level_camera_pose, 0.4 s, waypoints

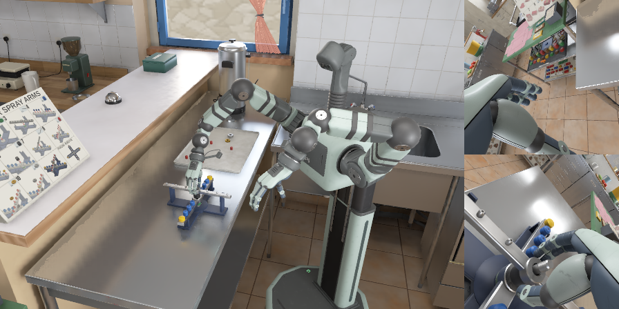R -148 909 1337, 2 100 -3, -32 -3 -95, 40, tips 13 13 104, 20 66 105, 5 66 106, -9 35 53. L 102 650 904, 0 100 0, 90 0 43, 81, tips 13 10 103, 18 -89 104, 3 -89 105, -11 -90 102. Base. Camera 1005, 0 49 87, 100 0 0
R463727584502600497468497405040t500500500i500500500m500500500r500500500 L525663476500600500590500543081t500500500i500500500m500500500r500500500 B500500500

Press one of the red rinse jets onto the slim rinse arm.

R463719586502600497468497405032t500505500i500495500m500495500r500499503
